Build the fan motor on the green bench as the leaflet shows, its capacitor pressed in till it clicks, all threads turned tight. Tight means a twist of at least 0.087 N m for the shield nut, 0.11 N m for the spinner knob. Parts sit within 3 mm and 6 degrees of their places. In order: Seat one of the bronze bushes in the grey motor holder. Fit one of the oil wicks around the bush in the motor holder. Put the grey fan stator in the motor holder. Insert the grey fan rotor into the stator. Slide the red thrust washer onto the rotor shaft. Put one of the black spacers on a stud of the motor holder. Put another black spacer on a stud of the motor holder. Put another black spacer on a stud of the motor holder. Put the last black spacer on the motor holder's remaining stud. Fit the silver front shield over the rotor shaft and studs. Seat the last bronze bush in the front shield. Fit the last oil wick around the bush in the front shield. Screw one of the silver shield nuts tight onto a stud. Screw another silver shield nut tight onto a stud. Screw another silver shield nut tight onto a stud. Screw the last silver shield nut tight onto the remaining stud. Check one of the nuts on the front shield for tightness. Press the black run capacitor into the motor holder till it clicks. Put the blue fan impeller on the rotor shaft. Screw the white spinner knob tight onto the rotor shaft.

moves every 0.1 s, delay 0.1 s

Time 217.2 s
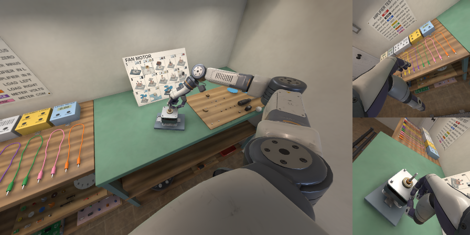C547 R500611373492599493402491484003t518533606i518560608m506543574r490540566l479539559e592560335 L370556238500600500559500419096t515512623i521394624m504394625r487393622l472396602e385549147

Rt500499500i501495500
Rt500498499i500499499
R499501500500504499500t501502498i501496497m500500499r500500499l500500499
R500501501499510499500t501507497i501494496m500500497r500500497l500500497
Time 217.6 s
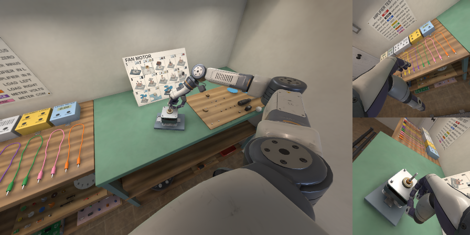C547 R500611373492599493402491484001t517534606i519557609m506543574r490540566l479539559e592560335 L370556238500600500559500419096t515512623i521394624m504394625r487393622l472396602e385549147

R501500501499522498500t501509496i501493496
R502500501498534498500m500500497r500500497l501501497
R501500500497542497500t501508497i502493497m500500497r500500497l501501498
R501500500496544497500m500500497l501501498
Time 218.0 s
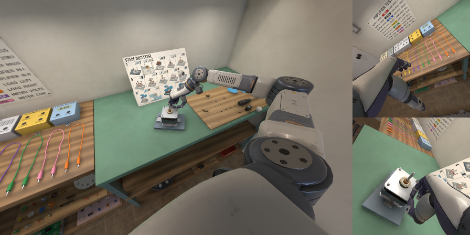C547 R500612373493600493401493509000t518536605i519556607m507543571r490540563l479539556e596559333 L370556238500600500559500419096t515512623i521394624m504394625r487393622l472396602e385549147

R501500500496543497500m500500497r500500497l500500498
R501501500497543497500
R501501500497544497500i500493496m500500497r500501497l500500498
R501501500497546497500
